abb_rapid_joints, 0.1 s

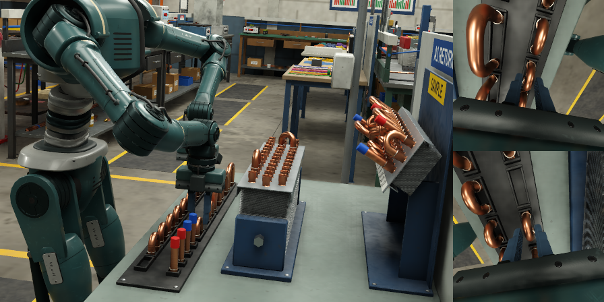R joints 54 31 -91 109 -126 82 -9, 338 -80 45, 0 0 -100, 100 0 0, 23. L joints 76 50 -125 127 -128 62 -1, 270 200 45, 0 0 -100, -100 0 0, 23. Torso joints 485. Base. Camera 626 -1542 536, -15 97 -21, 98 17 6
T_ROB_R: MoveAbsJ [53.9,30.6,-90.9,108.6,-126.1,82.1,-9.2], vmax, fine, tool0;
T_ROB_R: g_MoveTo 23.3;
T_ROB_L: MoveAbsJ [76.0,50.4,-124.9,126.7,-128.3,61.9,-0.7], vmax, fine, tool0;
T_ROB_L: g_MoveTo 23.1;
Set_torso [485.3];
Set_base [0.0,0.0,0.0];

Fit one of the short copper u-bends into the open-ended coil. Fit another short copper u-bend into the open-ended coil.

T_ROB_R: MoveAbsJ [53.4,30.5,-91.2,107.8,-126.6,81.4,-9.5], vmax, fine, tool0;
T_ROB_R: g_MoveTo 21.3;
T_ROB_L: MoveAbsJ [75.3,49.9,-124.9,125.9,-128.8,61.3,-0.7], vmax, fine, tool0;
Set_base [-0.1,0.1,0.0];
